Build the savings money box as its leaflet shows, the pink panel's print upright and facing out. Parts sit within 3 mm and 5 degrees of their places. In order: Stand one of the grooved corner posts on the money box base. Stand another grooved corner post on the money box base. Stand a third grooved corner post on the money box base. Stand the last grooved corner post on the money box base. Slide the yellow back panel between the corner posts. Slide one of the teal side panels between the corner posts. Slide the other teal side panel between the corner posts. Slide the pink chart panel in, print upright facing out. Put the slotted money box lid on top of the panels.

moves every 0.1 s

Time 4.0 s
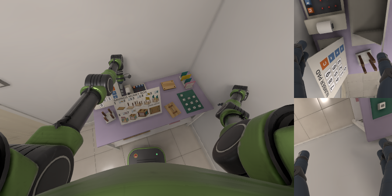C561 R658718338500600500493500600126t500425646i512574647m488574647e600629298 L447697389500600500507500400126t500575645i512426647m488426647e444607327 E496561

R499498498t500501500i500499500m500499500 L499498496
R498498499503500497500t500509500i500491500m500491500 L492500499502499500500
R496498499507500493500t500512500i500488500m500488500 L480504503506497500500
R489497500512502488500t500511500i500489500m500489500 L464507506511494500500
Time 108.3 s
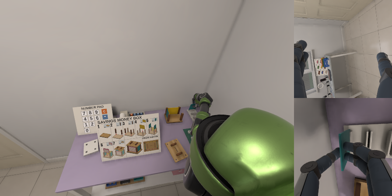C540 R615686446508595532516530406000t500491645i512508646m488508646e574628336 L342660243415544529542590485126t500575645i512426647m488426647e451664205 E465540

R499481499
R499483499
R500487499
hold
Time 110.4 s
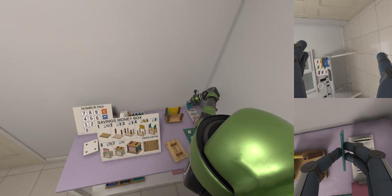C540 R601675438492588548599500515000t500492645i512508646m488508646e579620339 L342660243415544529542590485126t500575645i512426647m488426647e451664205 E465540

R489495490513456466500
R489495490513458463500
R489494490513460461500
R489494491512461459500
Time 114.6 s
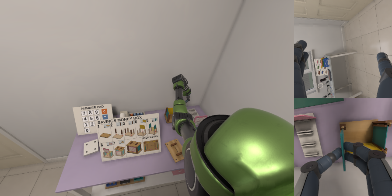C540 R579664426502599488401501488000t500492645i512508646m488508646e549625346 L342660243415544529542590485126t500575645i512426647m488426647e452664205 E465540

R499504498
R500504498
R500503498
hold
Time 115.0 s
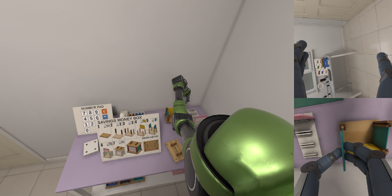C540 R579666426502599488401501488000t500492645i512508646m488508646e549625346 L342660243415544529542590485126t500575645i512426647m488426647e452664205 E465540

hold
hold
hold
R500504499
R500509499
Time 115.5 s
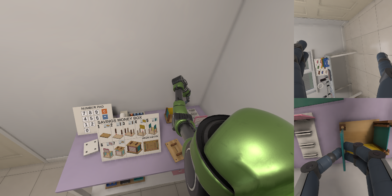C540 R579667426502599488401501489000t500492645i512508646m488508646e549625346 L342660243415544529542590485126t500575645i512426647m488426647e452664205 E465540

R500515499
R500519498
R500523498
R500526498
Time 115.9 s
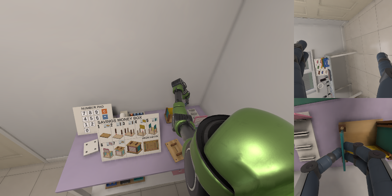C540 R579674426502599488401501488000t500492645i512508646m488508646e549626345 L342660243415544529542590485126t500575645i512426647m488426647e452664205 E465540

R500527499500500500500
R499526499
R499522499
R499518498
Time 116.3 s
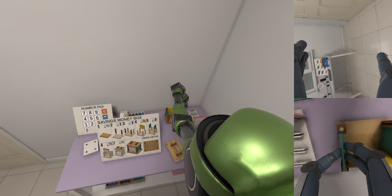C540 R579682426502599488401501489000t500492645i512508646m488508646e549626345 L342660243415544529542590485126t500575645i512426647m488426647e452664205 E465540

R500514498
R500511498
hold
R500502499
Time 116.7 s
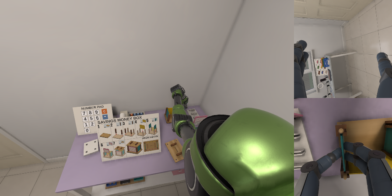C540 R579686426502599488401501489000t500492645i512508646m488508646e549626345 L342660243415544529542590485126t500575645i512426647m488426647e452664205 E465540

hold
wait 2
Rt500501500i500498499m500498499
Rt500499500i500499500m500499500
Rt500499500i500501500m500501500
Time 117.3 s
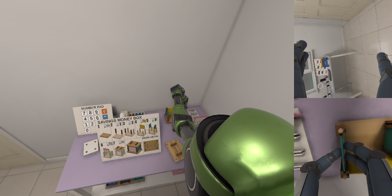C540 R579686426502599488401501489001t500490645i512509646m488509646e549626345 L342660243415544529542590485126t500575645i512426647m488426647e452664205 E465540

R500499499501500500500t500498500i500503500m500503500
R500490498508501499500t500497500i500504500m500504500
R500480497516502498500t500491500i500509500m500508500
R501472493526506498500i500507500
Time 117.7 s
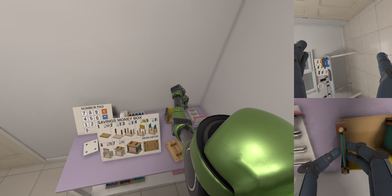C540 R579683426503600498401503490012t500485645i512515646m488514646e548631341 L342660243415544529542590485126t500575645i512426647m488426647e451664205 E465540

R503468489532513499500
R506472484531526503500
R509478481527538509500t500499500m500502500
R512487479524546514500
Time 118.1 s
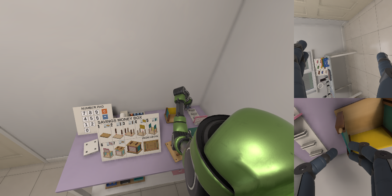C540 R581675422504595530402498520020t500481645i512518646m488518646e548644328 L342660243415544529542590485126t500575645i512426647m488426647e452664206 E465540

R513493479524548518500
R513498478526547519500
R512499477528546521500
R512500476529545522500i500501500
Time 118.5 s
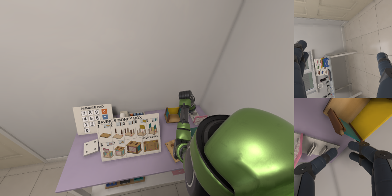C540 R585674416507584555428466561020t500481645i512518646m488519646e550650319 L342660243415544529542590485126t500575645i512426647m488426647e451664205 E465540

R512499477529544524500
R513499478526544527500
R514499479522544529500
R515499481518544532500
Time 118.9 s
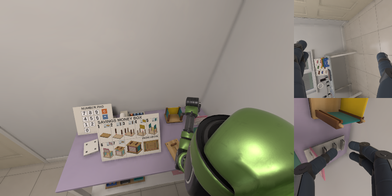C540 R589673410516568571478432570021t500481645i512519646m488519646e551656308 L342660243415544529542590485126t500575645i512426647m488426647e451664206 E465540

R515499482516544534500
R516499485515543535500
R517499487514543535500
R518498491514543535500
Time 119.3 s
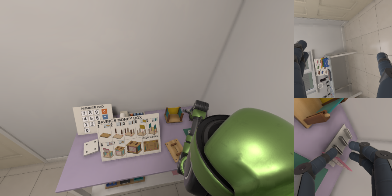C540 R594673406526564572538424553021t500481645i512519646m488519646e554657303 L342660243415544529542590485126t500575645i512426647m488426647e451664206 E465540

R519498493514544536500
R520498496514544536500
R521499498514544536500
R521498501514543536500
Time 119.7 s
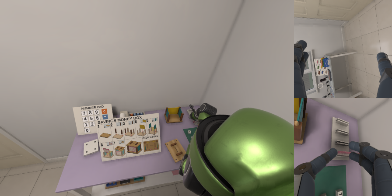C540 R601673405535565567582444512021t500481645i512519646m488519646e556658300 L342660243415544529542590485126t500575645i512426647m488426647e451664206 E465540

R522498504512543536500
R522497506508543537500
R522497507503543538500
R522497507500543538500
